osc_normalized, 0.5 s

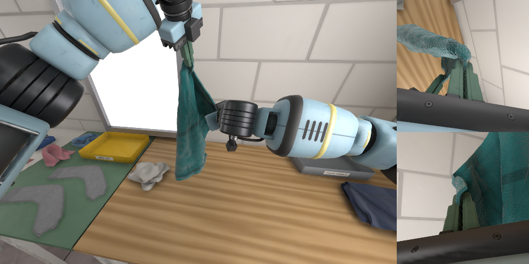R 621 2 1194, 90 18 -39, -31 89 -32, 3. L 621 106 1372, 59 -4 -81, 69 -49 53, 3. Base. Head 8 32. Camera 167 13 1402, 84 12 -53, 14 -99 0

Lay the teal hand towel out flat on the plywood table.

[0.052, -0.124, 0.073, -0.183, -0.029, 0.098, 0.98, 0.048, 0.032, -0.041, 0.282, -0.122, -0.420, 1.00, 0.000, 0.000, 0.000, 0.000, 0.000]
